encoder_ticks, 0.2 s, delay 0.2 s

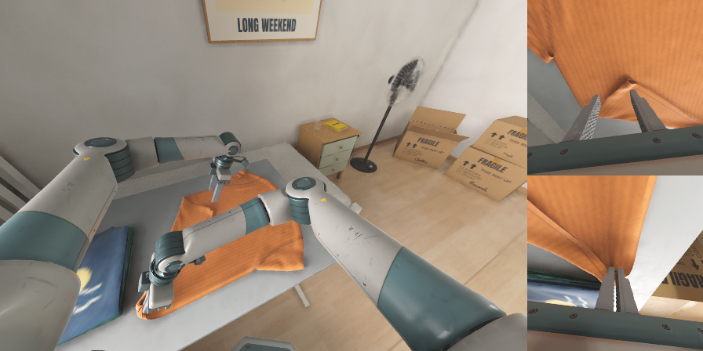R joints 74 -19 -106 98 72 -50 1, 250 353 43, -25 46 -85, -88 -48 -1, 5. L joints 86 30 -99 83 80 -99 -8, 655 282 91, -11 36 -92, -88 -46 -8, 58. Torso joints 663. Base. Camera 140 11 658, 76 7 -65, 9 -100 0
2888,1835,846,3159,2868,1474,2061,5,3022,2395,920,2991,2953,920,1954,58,663,0,0,2048

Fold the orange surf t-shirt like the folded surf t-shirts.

2888,1835,846,3159,2869,1474,2060,3,2989,2474,956,3067,2966,994,1963,62,663,0,0,2048
